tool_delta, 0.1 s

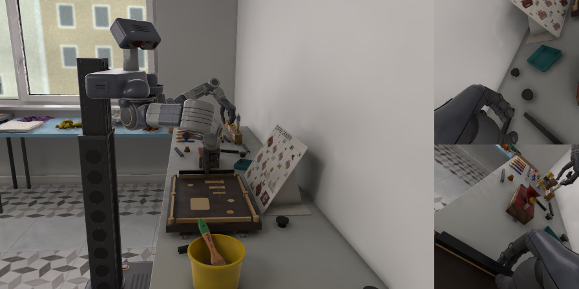R -33 476 1332, -1 100 1, -3 -1 100, 10, tips 15 31 124, 25 55 126, 7 57 125, -10 43 56, -22 42 51. L 67 375 1886, 0 100 0, -83 0 56, 21, tips 15 -29 124, 24 -65 126, 7 -65 126, -10 -40 66, -21 -39 60. Base. Camera 555, 1 26 96, 100 -2 0

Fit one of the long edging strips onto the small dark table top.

R500500503500500502490t503521493i497489495m499491495r500500500l501499501 L500500500500500500499t500500500i499501500m500500500r500500500l500500500 B500500500
